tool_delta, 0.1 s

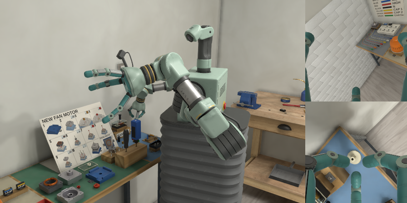R -118 705 1992, -24 93 26, 87 33 -36, 24, tips 0 -20 133, 17 10 133, -17 10 132. L -165 228 860, -91 29 -29, -30 0 95, 142, tips 0 82 147, 71 -41 147, -71 -41 147. Base. Camera 793, 0 28 96, 100 0 0

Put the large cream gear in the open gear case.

R487499514480490493501t500500499i500500500m500500500 L500500500500500500500t500500500 B500500500
